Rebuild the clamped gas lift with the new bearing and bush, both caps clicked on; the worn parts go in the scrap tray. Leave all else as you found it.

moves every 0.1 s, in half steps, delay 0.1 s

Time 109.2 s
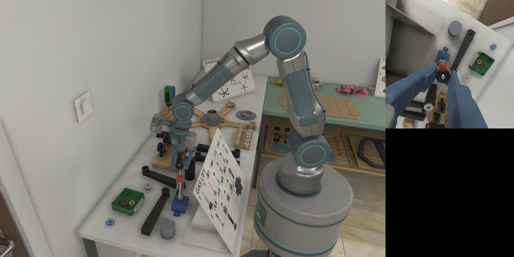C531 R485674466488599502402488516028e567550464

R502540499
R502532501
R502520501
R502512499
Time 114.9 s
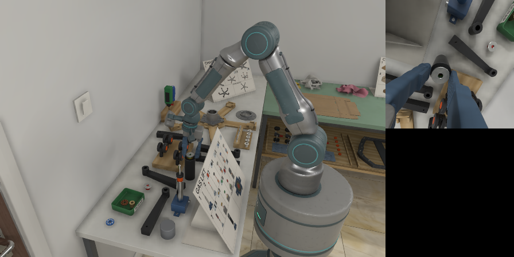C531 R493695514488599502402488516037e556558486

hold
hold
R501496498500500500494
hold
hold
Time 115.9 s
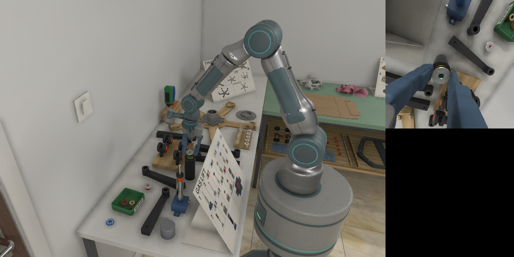C531 R493690513488599502402488516036e558557485

R488410433
R485420417500500500500
R483432405
R481440397
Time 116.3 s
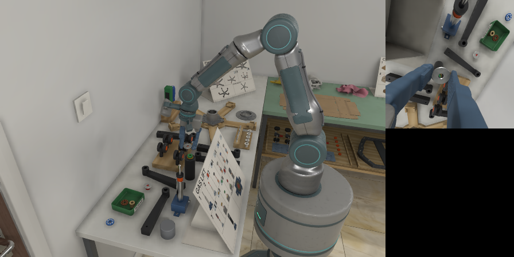C531 R490673500488599503402488516036e568551476

R481452393
R481462391
R482478397
R484494409
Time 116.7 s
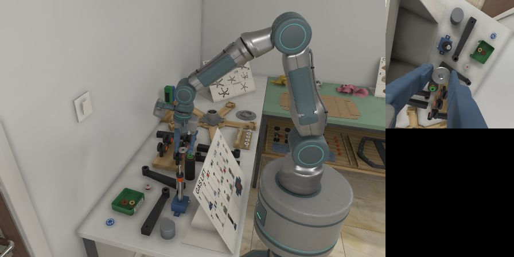C531 R486664478488599503402488516036e573548468

R488516435
R493534463
R500534485
R501522498
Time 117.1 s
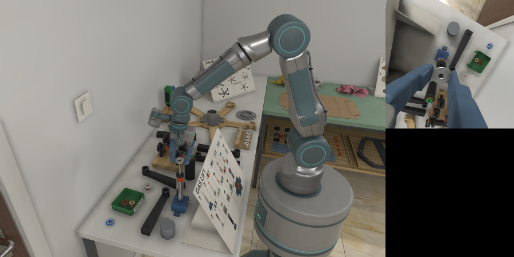C531 R484669466488599502402488516036e570549464

R502508499
hold
hold
R502498501
hold
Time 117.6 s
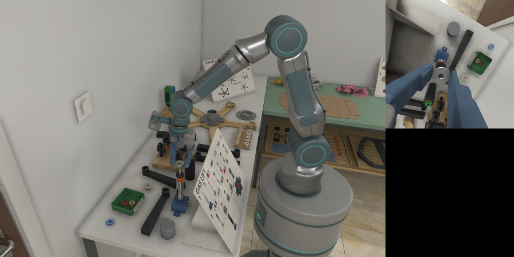C531 R484671466488599502402488516036e568550464

hold
R502498501
hold
R502498501
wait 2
R502500499
R502504499
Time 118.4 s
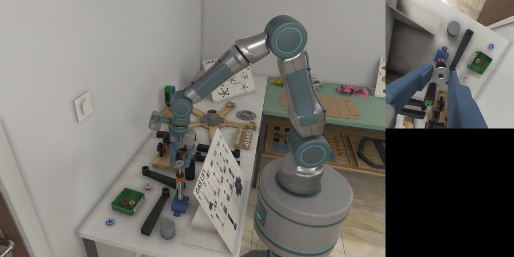C531 R484671466488599502402488516036e568550464

R504508499
R504510501
R504508501
R502502499
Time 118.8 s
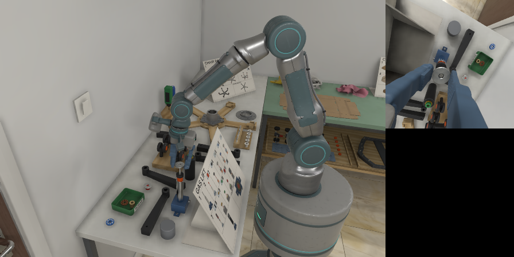C531 R484673466488599502402488516036e567550464

hold
hold
hold
R502510501
R502524501
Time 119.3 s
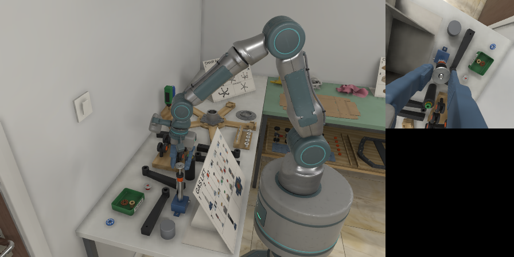C531 R484673466488599502402488516036e567550464

R502538499
R502540499
R502530499
R502518501
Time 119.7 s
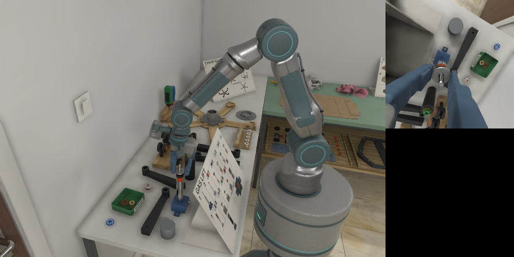C531 R484681466488599502402488516036e562552464

hold
R502500499500500500510
R502498499500500500509
hold
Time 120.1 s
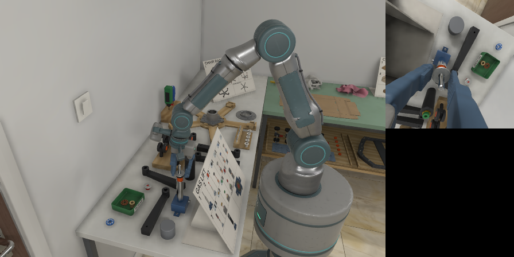C531 R484683466488599502402488516036e560553464

hold
hold
hold
hold
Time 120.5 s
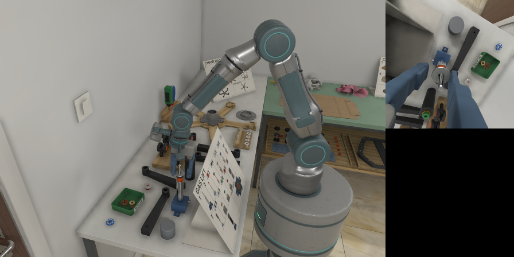C531 R484683466488599502402488516045e560553464

hold
R500482500
R498464501
R500436500
R500414500
R488402495501490502500
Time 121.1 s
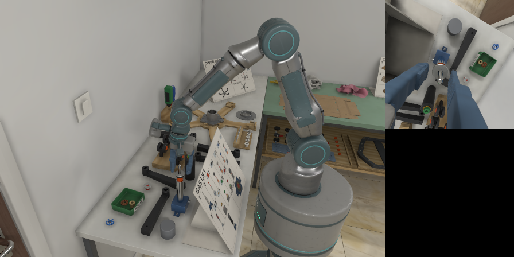C531 R484676466488599502402488516045e564551464

R471410488500480500500
R443442475500472500500
R422478468500466500500
R414512464500462502500
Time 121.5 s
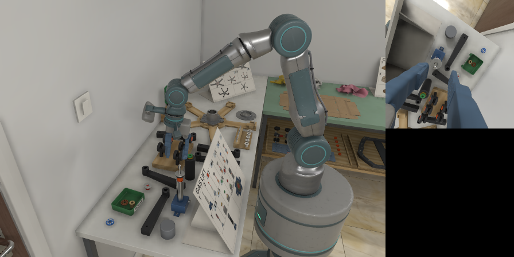C531 R478659464487599500401487505045e569549463

R417530464500462502493
R426540468500462502500
R432544469498462504500
R436546473498462504500
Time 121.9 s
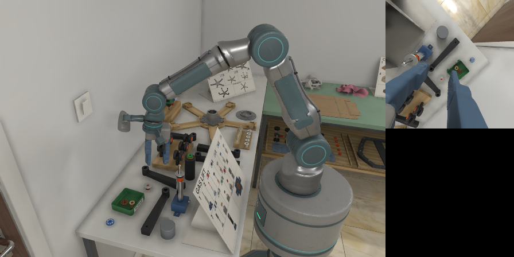C531 R461664457488599498403488478045e553557461

R439548473499460504500
R442550475499460504500
R445552476497462503500
R446554478497462503500
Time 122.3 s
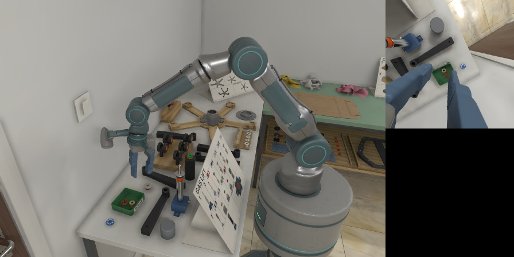C531 R448674451488599494413486452038e540566460

R449556477498462504500
R449558476498462504500
R451560477499462502500
R450566477499462502500
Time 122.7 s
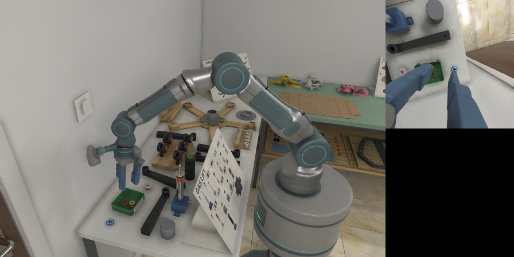C531 R436686446489599489430485431038e528578459

R449570477497462503500
R450578478497462503500
R452586479497464503500
R463586484498470501500
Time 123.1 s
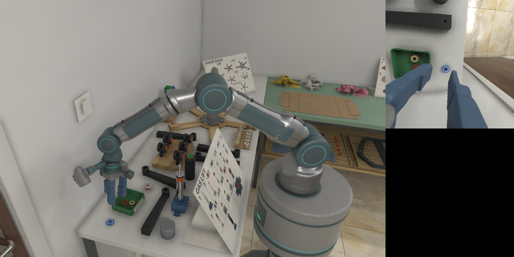C531 R426700442492599486451484414038e516595457

R475576489498476501500
R487554494499484503500
R495534499499492503500
R500512500
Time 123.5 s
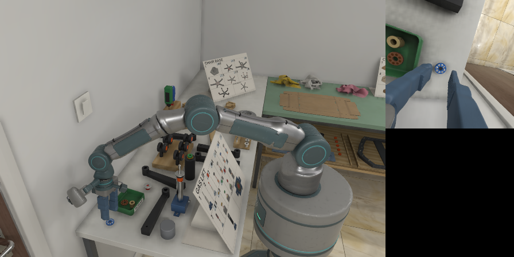C531 R419716439495599484468483407038e509612456

hold
hold
hold
R503498501
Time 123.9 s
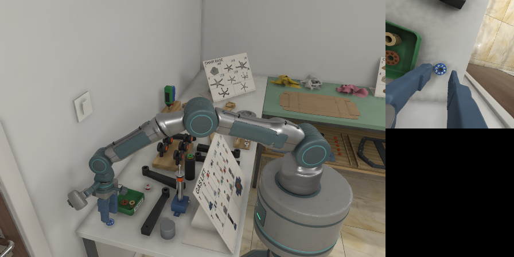C531 R419718439495599484469483407038e508613456

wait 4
R501510502
R501522502
R504532503
R504532503
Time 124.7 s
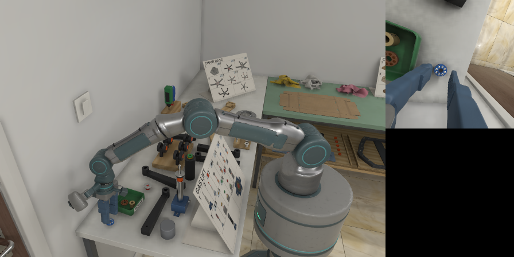C531 R419721439495599484469483407038e508615456

R505526504
R502514503
R501504502
hold
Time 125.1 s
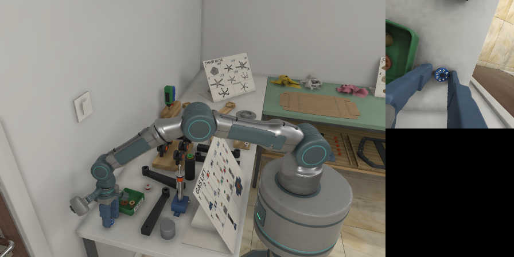C531 R419726440495599484469483407038e507617456

hold
R503504501498498501493
hold
hold
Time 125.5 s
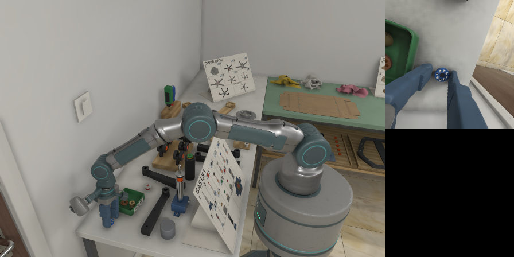C531 R419726440495599484469483406038e507618456

hold
R502502499498500501490
R502502499498500501490
hold
